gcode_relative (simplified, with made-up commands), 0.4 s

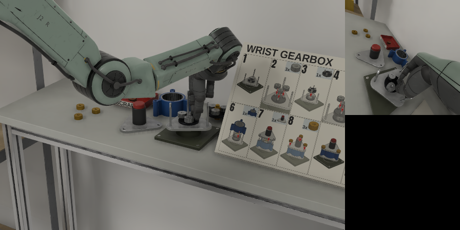R 721 19 72, -6 9 -99, 65 76 3, 11, tips 20 34 149, 21 75 151, 8 54 78, -13 51 69. Camera -399 -909 708, 68 61 -41, 67 -74 0

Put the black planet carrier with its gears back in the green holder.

G91 G1 X0.2 Y-0.1 Z49.0 A0.0 B0.0 C0.0 S15.2
M100 (thumb) -0.1 -1.1 0.0
M100 (index) -1.0 4.8 -0.1
M100 (middle) 0.0 -2.0 5.0
M100 (ring) 0.0 -1.0 6.1
